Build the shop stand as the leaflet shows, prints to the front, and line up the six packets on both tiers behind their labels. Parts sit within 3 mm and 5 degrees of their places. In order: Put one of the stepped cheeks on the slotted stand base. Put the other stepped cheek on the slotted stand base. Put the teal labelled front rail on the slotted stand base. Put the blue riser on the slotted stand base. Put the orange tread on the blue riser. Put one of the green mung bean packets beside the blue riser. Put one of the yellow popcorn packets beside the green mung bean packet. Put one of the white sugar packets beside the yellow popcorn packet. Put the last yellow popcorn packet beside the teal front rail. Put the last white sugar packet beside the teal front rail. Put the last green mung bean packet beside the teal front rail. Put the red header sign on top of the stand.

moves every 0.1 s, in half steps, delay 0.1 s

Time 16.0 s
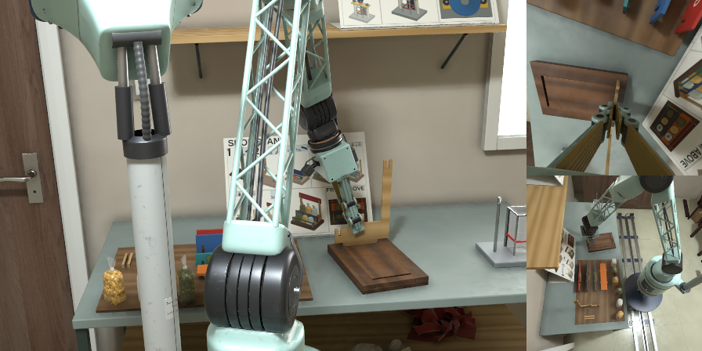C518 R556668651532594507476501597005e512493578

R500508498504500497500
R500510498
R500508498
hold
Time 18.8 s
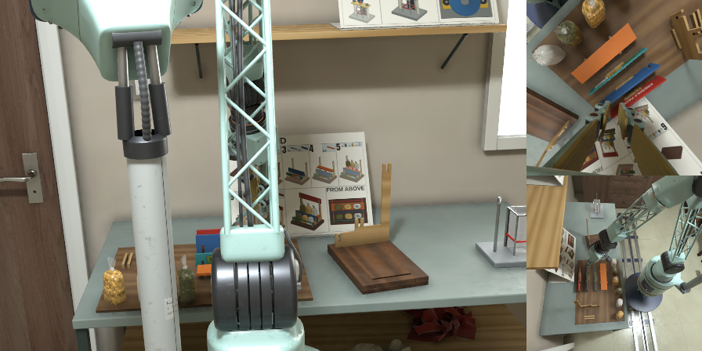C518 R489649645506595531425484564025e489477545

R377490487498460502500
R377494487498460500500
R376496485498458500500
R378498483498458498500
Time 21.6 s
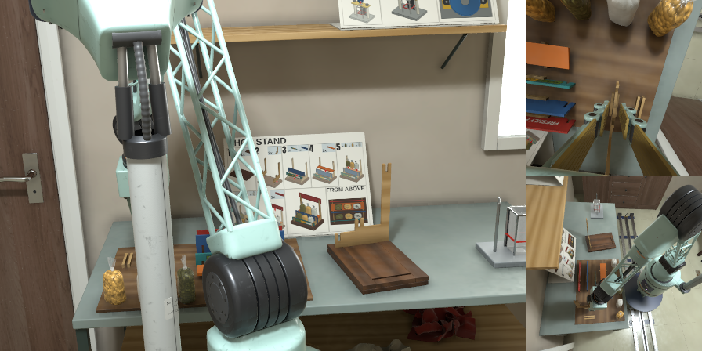C518 R422672640499597523400500495026e454490566

hold
hold
hold
hold
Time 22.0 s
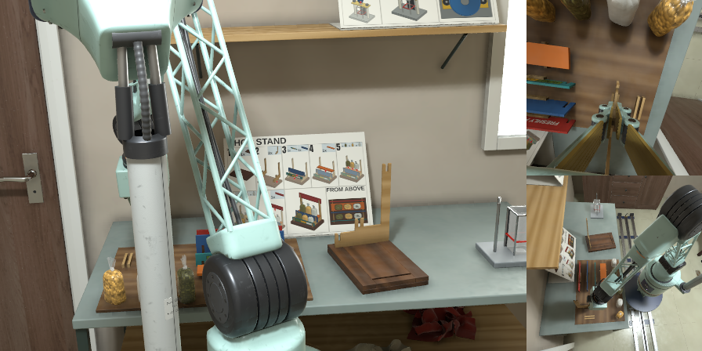C518 R422672640499597522400500495005e454490566

hold
R504474499
R511448496500502502500
R539432484501510504500
R568436476503518505500
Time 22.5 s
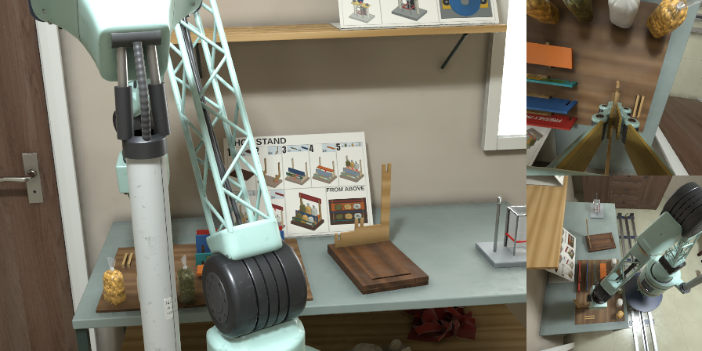C518 R423667639498597523400500495005e456487562

R589442467504524507500
R599452463501526506500
R605466464499528504500
R607474465498530502500
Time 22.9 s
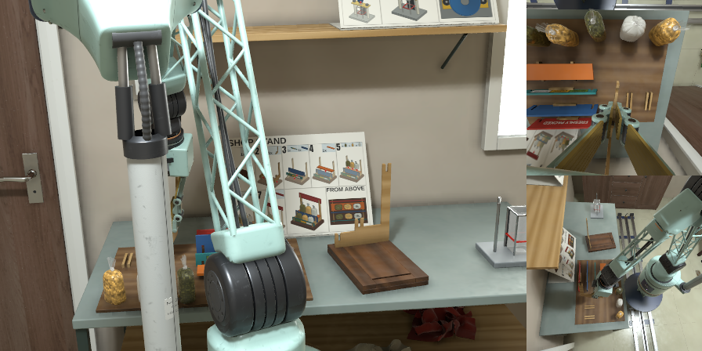C518 R439655633496597526401493509005e470479547

R610480471498530502500
R613486474498532500500
R616492476498532498500
R616496476496532499500
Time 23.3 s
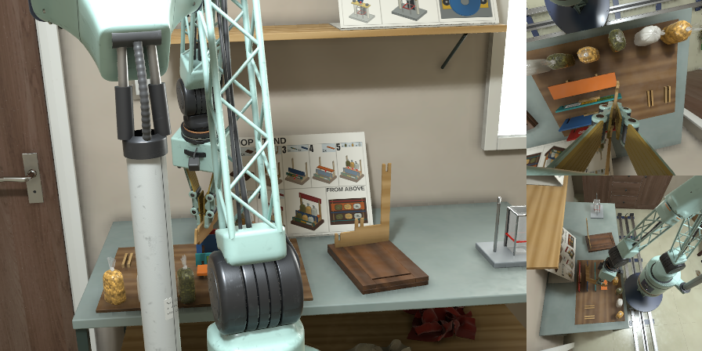C518 R461651627496596526405488529005e482475536

R616498476497532496500
R616498478495532497500
R616500478497534496500
R618502477497534495500
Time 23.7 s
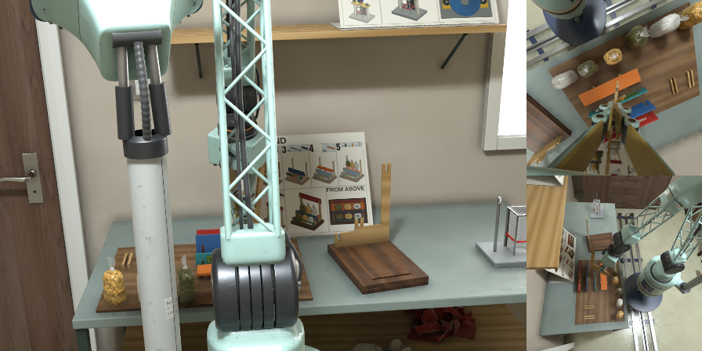C518 R484650622499597525414486549005e489473530

R618504477497532495500
R617504476494532493500
R617506476494532493500
R617508476494534493500
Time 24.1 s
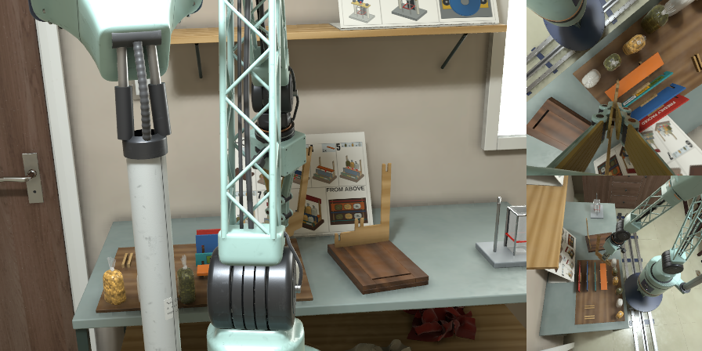C518 R508651617503597523427486567005e495473528

R617510476496534493500
R617510474494532491500
R617512472494532491500
R615514472492532489500
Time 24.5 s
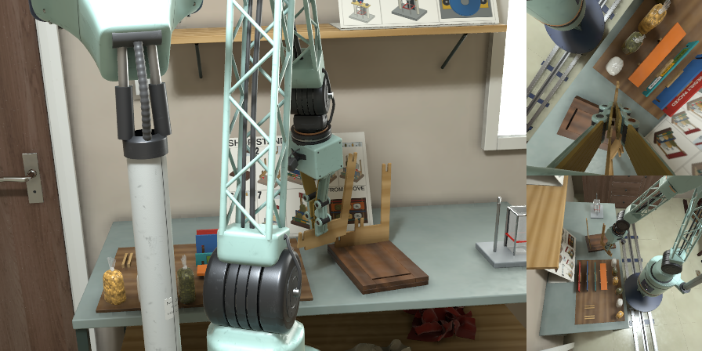C518 R531652612509598520444488582005e502474530

R615518472492534489500
R613522472491532488500
R607532474489530488500
R594538478489526488500
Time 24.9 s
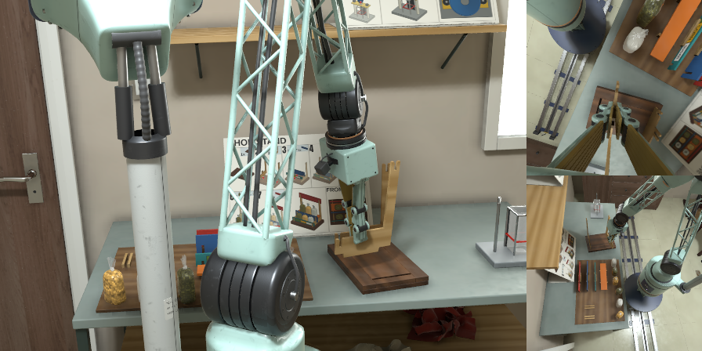C518 R554656606515598513463493593005e511476536

R565542487492518489500
R533538491496510491500
R510524498499504494500
R502508500
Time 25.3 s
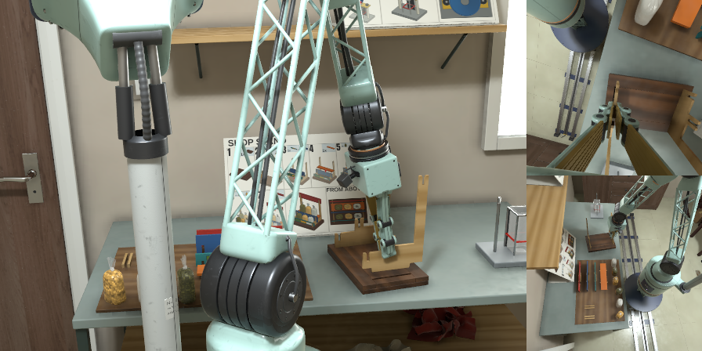C518 R568664603520598506476499597005e520480546

hold
R500500500
R500502500
R502508500
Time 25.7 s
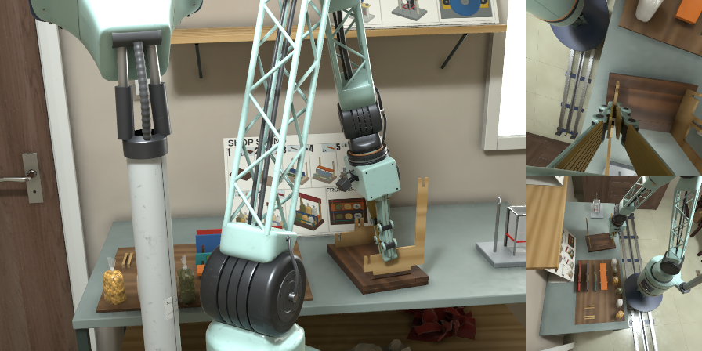C518 R568665602522597506476500597005e520480547

R502514498498500502500
R502514498
R500510500
hold
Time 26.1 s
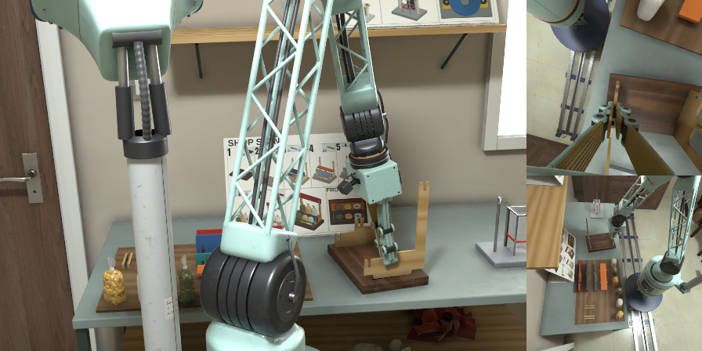C518 R568668602520598505476500597005e522481549

R498504502
R498502502
R499502504
hold
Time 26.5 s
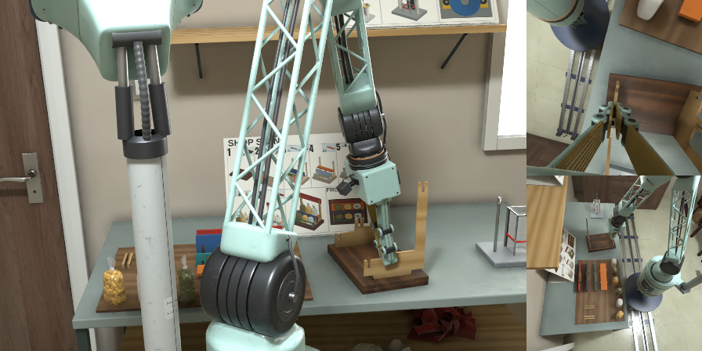C518 R568668602521598505476500597005e522482550

R500502502
R498502502
hold
R498504502502500498500
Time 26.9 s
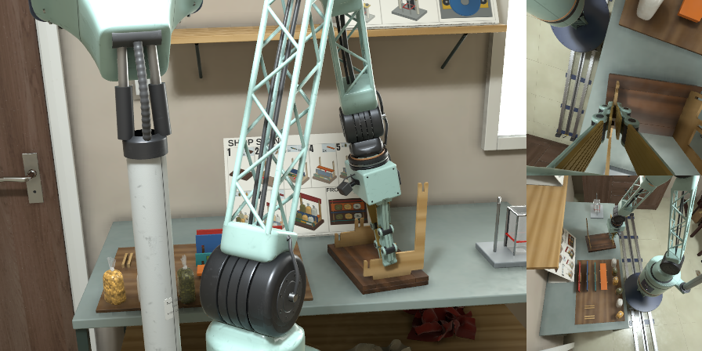C518 R568668603521598504476501597005e522482551

R500506500
R500510498
R500508498502500500500
R500506500
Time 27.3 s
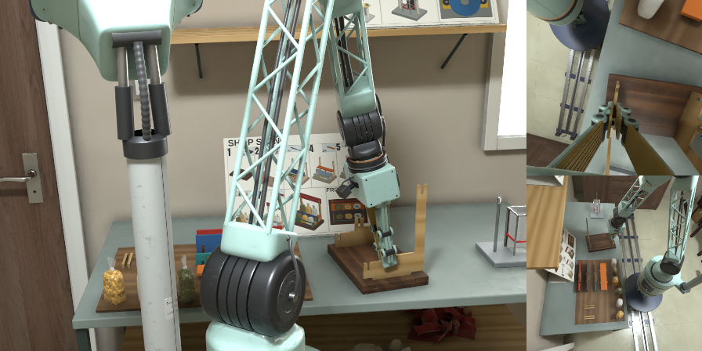C518 R568670602522598505476500597005e522482551

R500502500500500498500
hold
hold
R500502500
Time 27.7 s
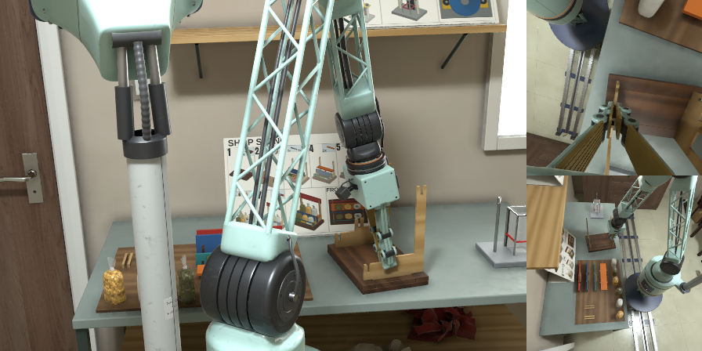C518 R568670602522597505476500597005e523483552

R500506500500500500510
R500504500500500500504
hold
hold
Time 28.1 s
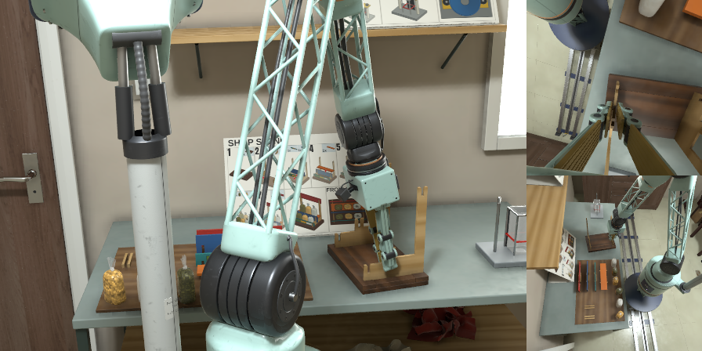C518 R568671603522597505476500597010e523483553

hold
hold
R480486494500500500508
R461468490
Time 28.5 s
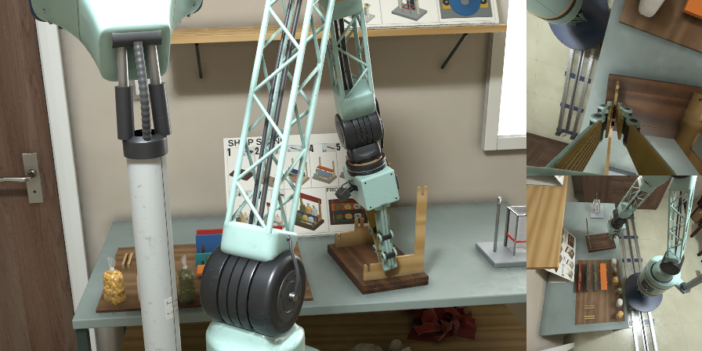C518 R568671602522597505476500597010e523483553

R451444490504504501500
R458430496511508502507
R479410506517514505500
R500396520524520507505
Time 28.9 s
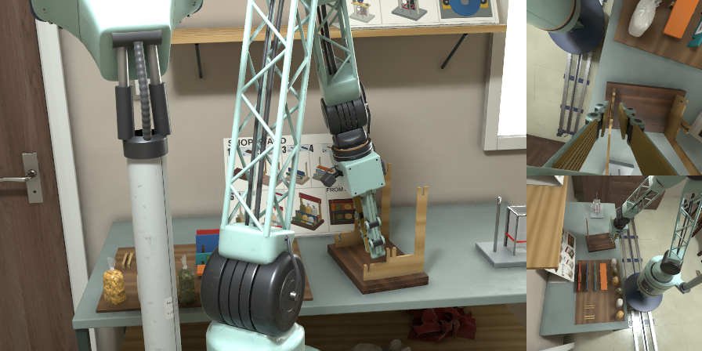C518 R559659601523597509480495598022e513477541

R521390530525524511500
R530390535524526509500
R534394538522526508500
R534398536520526508500
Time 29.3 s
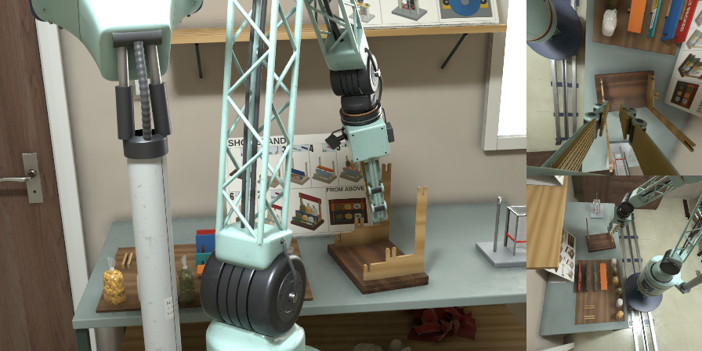C518 R563636607520595522497478598027e504472519

R529416531516520507500
R523438522511516504500
R513466512
R505488505504504499500
